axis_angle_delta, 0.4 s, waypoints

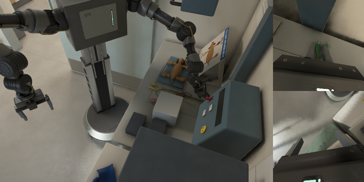R 419 -474 1129, 0 0 -100, 0 100 0, 110. L 659 504 877, 48 48 -73, 71 -71 0, 24. Base. Camera 1101 -345 1873, -56 35 -75, 52 86 1

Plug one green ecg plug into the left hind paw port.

right position: 0.1 0.0 0.0
left position: 0.1 0.0 -2.7; rotation: -0.52 -0.12 0.85 0.3; gripper: 1.9
base: 0.0 0.0 0.0
